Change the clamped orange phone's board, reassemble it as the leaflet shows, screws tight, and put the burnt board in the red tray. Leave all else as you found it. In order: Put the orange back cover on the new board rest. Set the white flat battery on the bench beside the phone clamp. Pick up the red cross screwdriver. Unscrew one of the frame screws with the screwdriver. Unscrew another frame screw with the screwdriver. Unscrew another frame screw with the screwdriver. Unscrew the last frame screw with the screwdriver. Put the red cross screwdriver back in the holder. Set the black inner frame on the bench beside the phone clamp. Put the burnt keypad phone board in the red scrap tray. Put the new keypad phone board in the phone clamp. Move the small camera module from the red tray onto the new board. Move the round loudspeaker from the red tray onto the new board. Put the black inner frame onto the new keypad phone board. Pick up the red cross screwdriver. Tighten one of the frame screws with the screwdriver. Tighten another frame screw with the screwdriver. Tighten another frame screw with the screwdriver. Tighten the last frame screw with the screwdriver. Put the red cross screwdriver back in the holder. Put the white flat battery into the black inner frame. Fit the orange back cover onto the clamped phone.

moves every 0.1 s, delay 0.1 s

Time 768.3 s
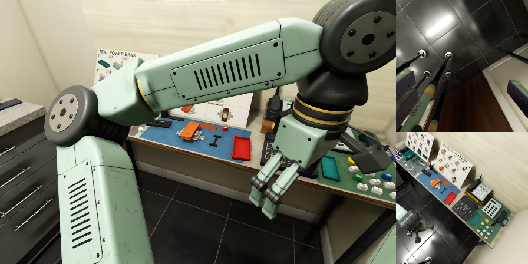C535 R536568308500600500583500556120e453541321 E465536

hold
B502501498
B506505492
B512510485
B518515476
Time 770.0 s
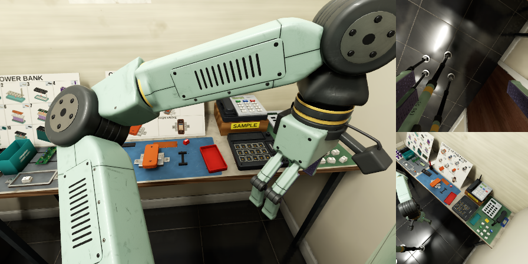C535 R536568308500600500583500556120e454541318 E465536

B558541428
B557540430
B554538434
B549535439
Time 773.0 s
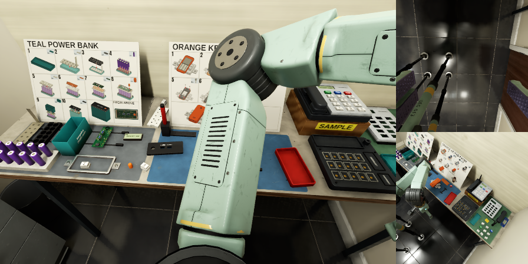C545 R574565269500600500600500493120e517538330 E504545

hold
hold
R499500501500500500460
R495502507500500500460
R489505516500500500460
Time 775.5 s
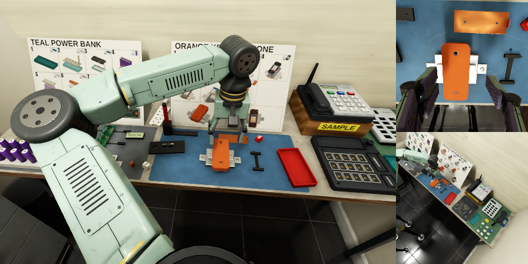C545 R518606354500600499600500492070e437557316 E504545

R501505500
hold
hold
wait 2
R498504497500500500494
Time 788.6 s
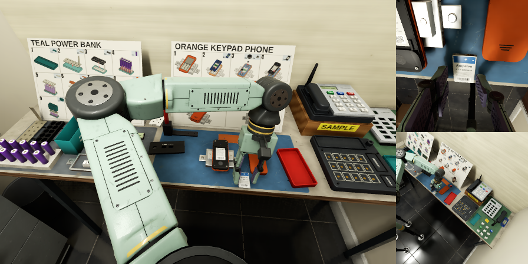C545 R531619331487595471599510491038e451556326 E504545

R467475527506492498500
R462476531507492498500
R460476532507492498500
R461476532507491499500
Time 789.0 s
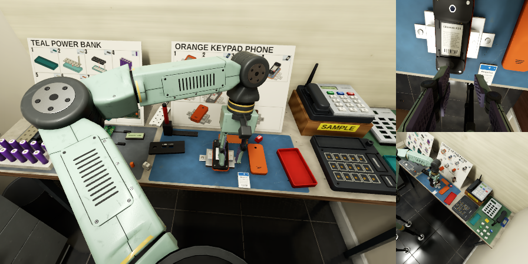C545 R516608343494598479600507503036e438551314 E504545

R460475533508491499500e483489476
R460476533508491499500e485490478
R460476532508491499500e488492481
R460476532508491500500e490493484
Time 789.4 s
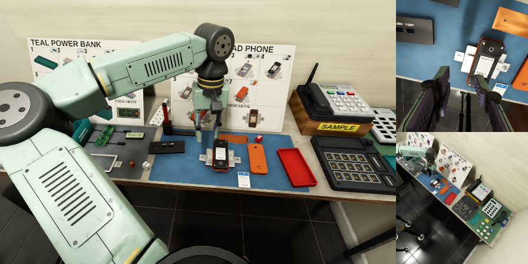C545 R502598355498599488599504515036e432548307 E504545

R462478531507492500500e494494488
R463481530506494500500
R465487529505495500500
R467494527
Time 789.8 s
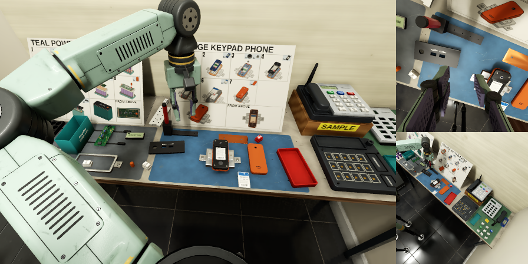C545 R486589368500600497596501527036e429546302 E504545

R469500525
R475506520
R482511515
R490517509
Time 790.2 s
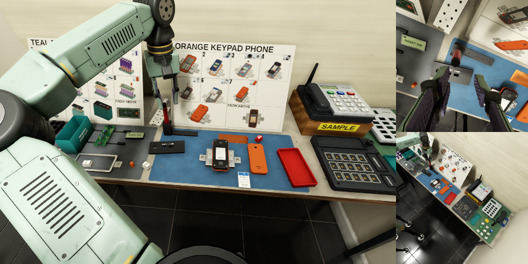C545 R473588378501600499596500529036e429547302 E504545

R496521504
R500519501
R500516500
R500511500
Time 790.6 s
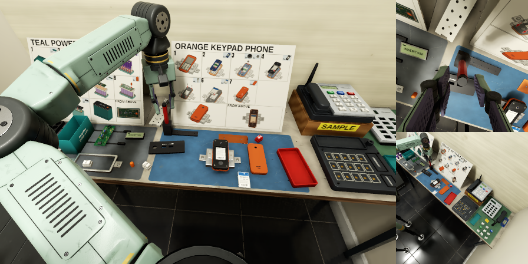C545 R470596381500600500596500529036e428551303 E504545

R500507499
hold
hold
hold
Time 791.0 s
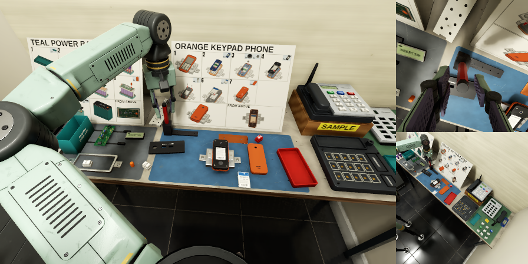C545 R470599381500600500596500529036e427553303 E504545

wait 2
R500501502
R500502503
R500503503
R499503503
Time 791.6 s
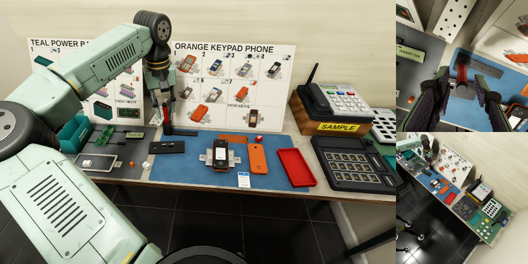C545 R470599382500600500596500529036e428553304 E504545

R499503502
R500503501
hold
hold
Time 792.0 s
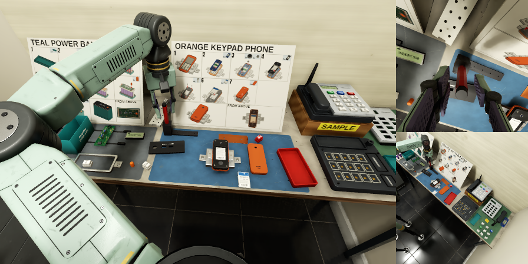C545 R470600382500600500596500529036e428554304 E504545

hold
R500500500500500500464
hold
hold
hold
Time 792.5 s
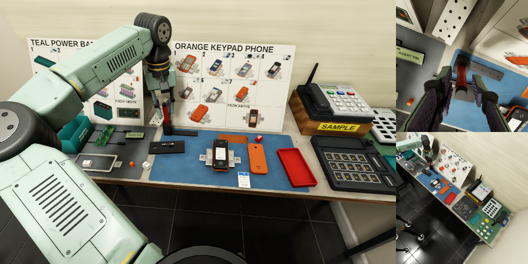C545 R470600382500600500596500529022e428554304 E504545

hold
hold
hold
hold
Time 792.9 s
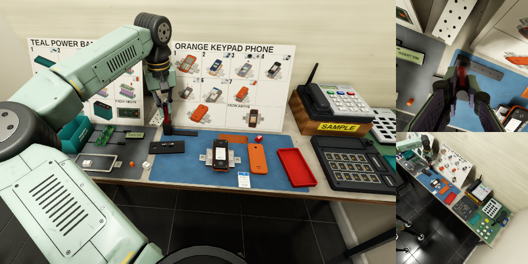C545 R470600382500600500596500529013e428554304 E504545

hold
hold
R500496500
R500491500
R500482500
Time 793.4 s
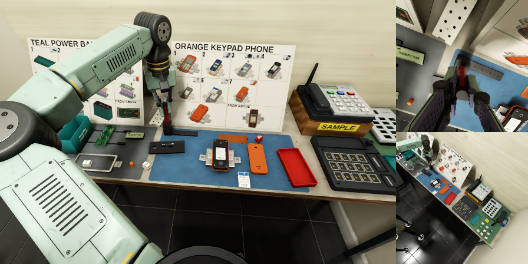C545 R470599382500600500596500529013e428554304 E504545

R500476500
R502472499
R505474498
R516480493500499500500
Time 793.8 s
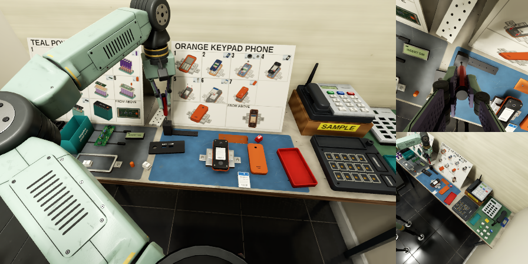C545 R471590382500600500596500529013e429549304 E504545

R528488488500499500500
R541495483
R548499480500499500500
R549503479e509491506
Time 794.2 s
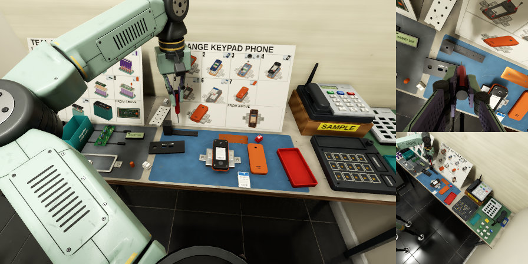C545 R484585376499600500595501530013e432545305 E504545

R550507479
R547509480
R544511481500499499500
R534511485
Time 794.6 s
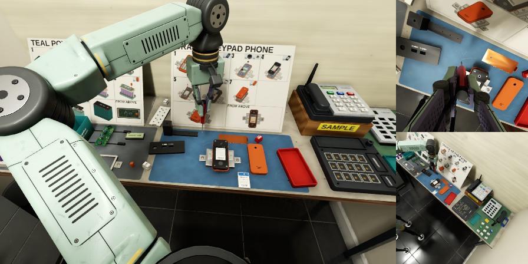C545 R504588367499600500595501531013e436543308 E504545

R523509490
R511506495
R505504499
hold
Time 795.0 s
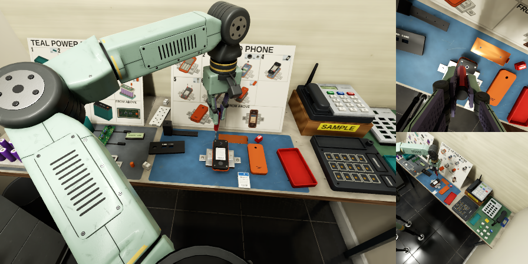C545 R512592364500600501595500532013e439543311 E504545

hold
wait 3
R500501500
R500503499499500500500
R500505499
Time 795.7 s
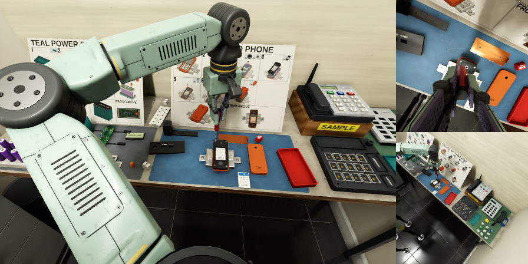C545 R513592364500600500595500532013e439543312 E504545

R500505500
hold
hold
R500503500500477500500e500500500
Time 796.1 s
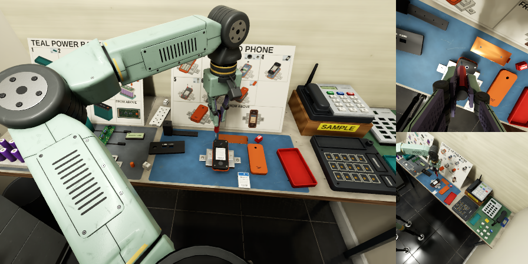C545 R513593364500600500595500532013e439544312 E504545

R499502501500454500500e500499499
R499502501500443500500e500497498
R499502501500442500500e500501500
R499502500500441500500e500500500
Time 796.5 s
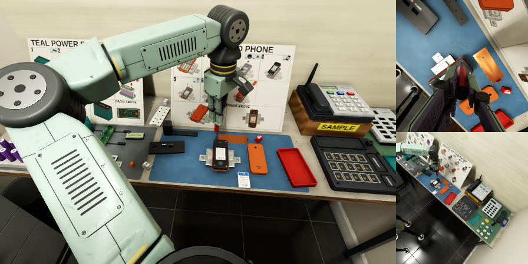C545 R513593364500600500559500581013e439543312 E504545

R499502500500442500500e499503501
R499502500499442500500e499501500
R499503500499441500500e500503501
R499503500499442500500
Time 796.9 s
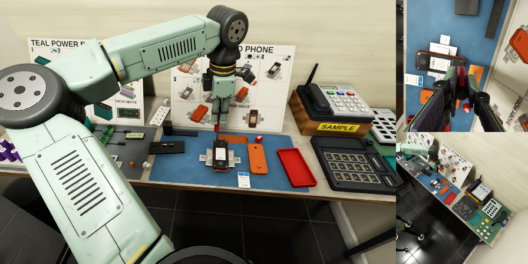C545 R512593364500600500481500598013e439543312 E504545

R499503499499442500500e499501500
R499503499499443500500e499500500
R500503499500442500500e499505502
R500503499500442500500e500500499
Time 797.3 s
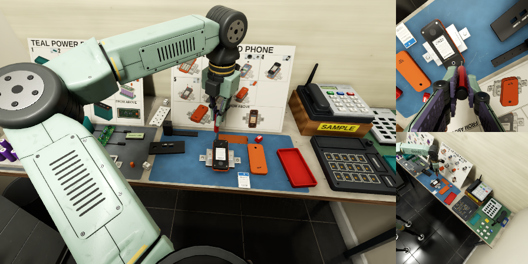C545 R512593364501600500415500552013e439543311 E504545

R500503499499442500500e499504501
R500503500499443500500e500500500
R500503500500443500500e499504502
R500503499500442500500e499500499
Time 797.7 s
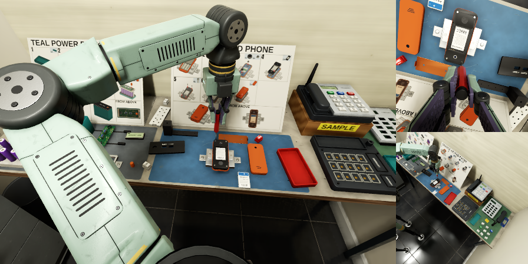C545 R512593364500600500407500464013e439543311 E504545

R500503499500441500500e499504501
R500503499500441500500e500499499
R501502500499445500500e501498500
R500500500499465500500e500502502
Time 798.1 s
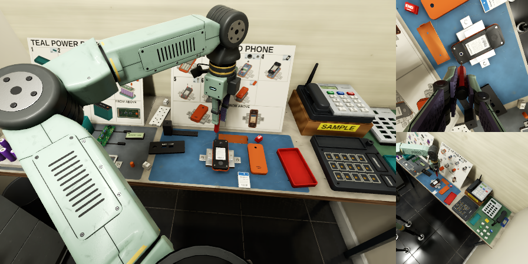C545 R512593363500600501454501411013e439543311 E504545

R500498500e500507504
R500497500e500505503
R500497500500504500500e500503502
R500498500500523500500e499508503
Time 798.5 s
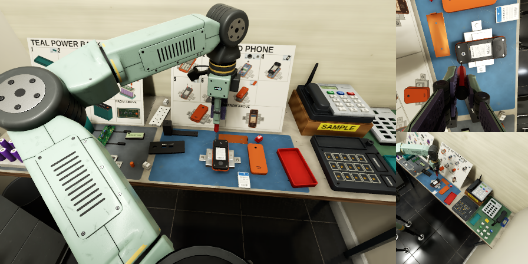C545 R512592363500600500472500404013e439545312 E504545

R500500500500545500500e499509503
R500500501500557500500
R500499501500559500500
R500500500500558500500e499511505
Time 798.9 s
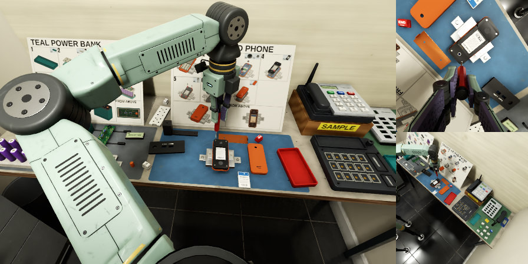C545 R512592364500600500421500439013e438548313 E504545

R500500500500558500500e500502501
R500500500501560500500
R500500501500559500500e500500500
R500500501500559500500
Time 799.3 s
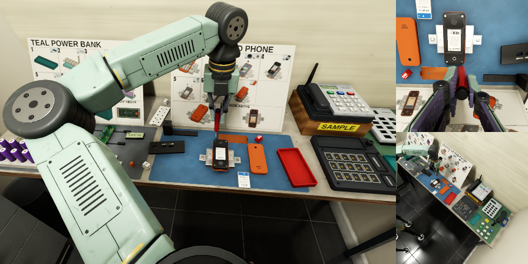C545 R512592364501600500402501519013e438551315 E504545

R500500501500560500500e501495499
R501501500500559500500
R501500500500560500500e501496499
R501500500500560500500e501498500
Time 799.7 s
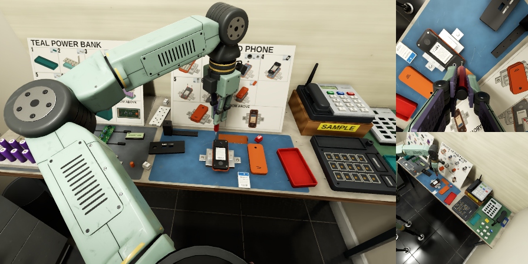C545 R512592364500600499449501586013e439551315 E504545

R500499501500560500500e500499500
R501500500500559500500e500499500
R501500500500559500500
R500500499500560500500e500498499
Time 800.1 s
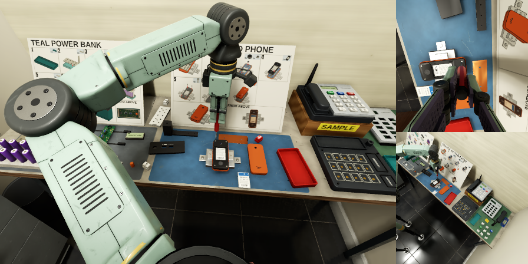C545 R512592364500600500532500595013e439551315 E504545

R500500500500560500500
R500500499500560500500e500496498
R501500499500559500500e500498499
R499500499500558500500e500498499
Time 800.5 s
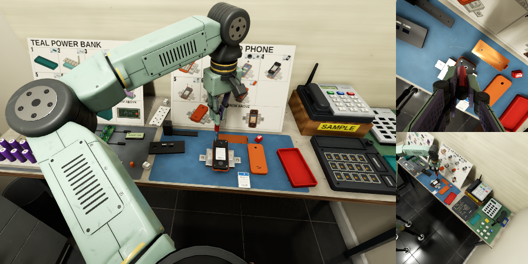C545 R513592364500600500596500528013e439550315 E504545

R500500499500556500500e499499499
R500501500500536500500
R500502500500514500500
R500504500
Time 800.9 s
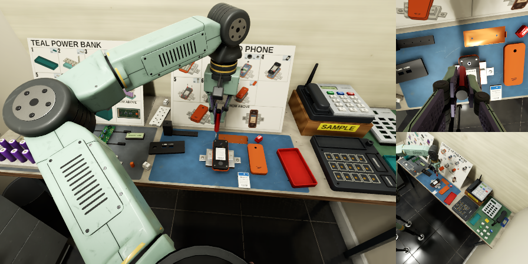C545 R513592363500600500597500475013e439551315 E504545

R500505500
hold
hold
hold
R500504501500496500500
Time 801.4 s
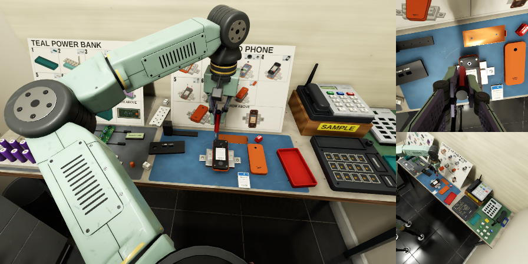C545 R513593364500600500597500474013e439551315 E504545

R500504501500476500500
R499504501500454500500e501484493
R499504501500443500500
R499504501500440500500
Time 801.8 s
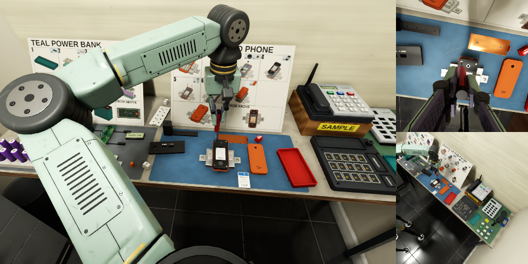C545 R513593364500600500599500516013e439548314 E504545

R499504501500439501500e501491496
R499504500500440501500e501495498
R499504500499439500500e499502501
R498504500499439500500e499500499
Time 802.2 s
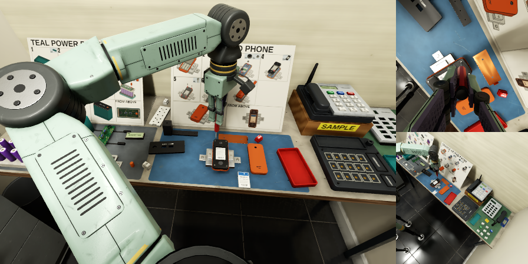C545 R513593364500600500552500586013e440543312 E504545

R499504500499441500500e499503501
R499504499499441500500e499500499
R499504499499439500500e499503501
R499504499499440500500e499500499
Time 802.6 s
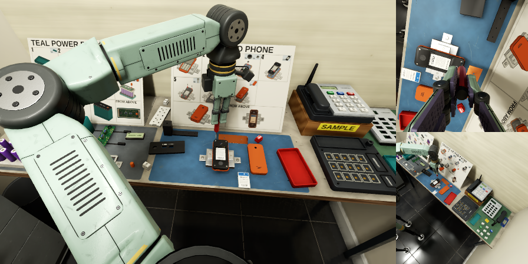C545 R512593364501600501459500591013e439543311 E504545

R500504499499440500500e500502501
R500504499499439500500e500500500
R500504499499440500500e500504502
R500504499499440500500e500500500
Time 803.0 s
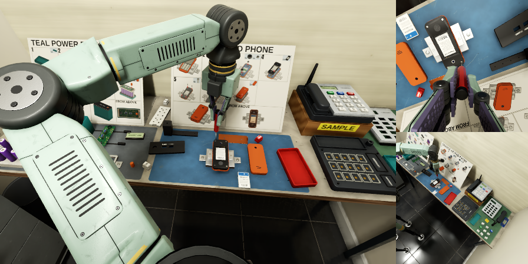C545 R512593364500600501408500539013e439543311 E504545

R501504499499440500500e499503501
R501504499499440499500e499501500
R501504499499441499500e499504501
R501504499500440499500e499502500
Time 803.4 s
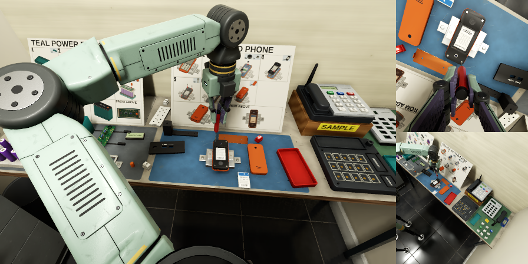C545 R512593364500600501410500456013e439543311 E504545

R501504500500440500500e500502501
R501503500499444500500e500501501
R501501500499463499500
R500499500500484499500
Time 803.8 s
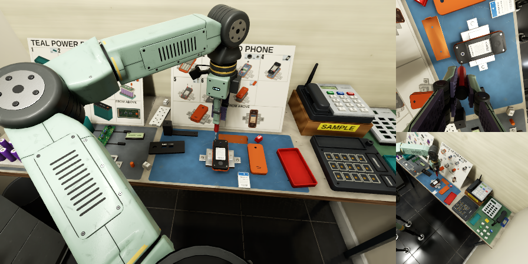C545 R512593363500600500472500404013e439542311 E504545

R500498500
R500497500500503500500
R500498500500524500500
R500500500500546500500
